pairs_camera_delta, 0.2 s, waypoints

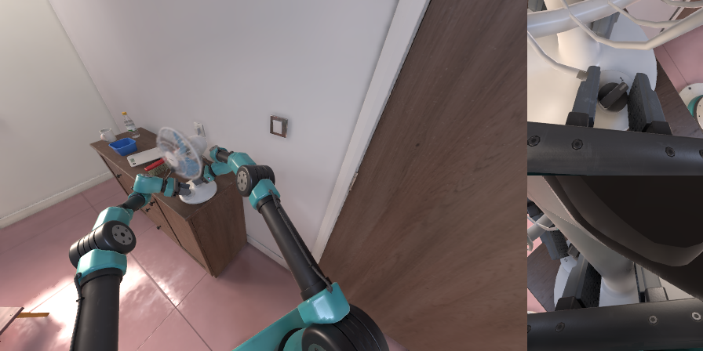R -371 22 969, -89 43 15, -17 -63 76, 35. L -409 76 939, 80 21 56, 35 59 -73, 31. Camera 712, 0 -78 -63

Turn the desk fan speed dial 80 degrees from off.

R: position x=+0 y=+0 z=+0 rotation rx=-0.1 ry=+0.1 rz=+0.3 grip=+18 | L: position x=+2 y=-1 z=+2 rotation rx=+0.0 ry=+0.2 rz=-0.5 grip=+13
